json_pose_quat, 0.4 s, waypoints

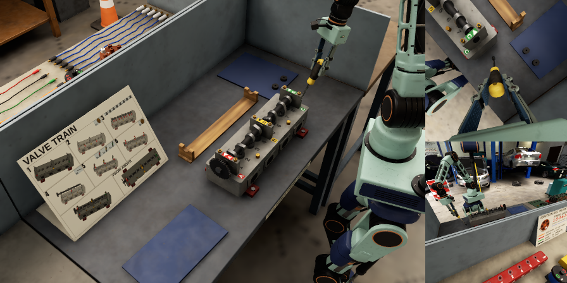R 304 -348 181, 13 16 -98, 75 -67 -1, 32. Base. Camera 227 1024 1140, 24 -65 -72, -94 -34 0
{"arm": {"position": [0.304, -0.348, 0.181], "rotation": [0.047, -0.908, -0.406, -0.094], "gripper": 0.032}, "base": [0.000, 0.000, 0.000]}

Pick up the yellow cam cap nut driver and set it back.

{"arm": {"position": [0.246, -0.411, 0.081], "rotation": [0.006, -0.913, -0.407, -0.005], "gripper": 0.028}}
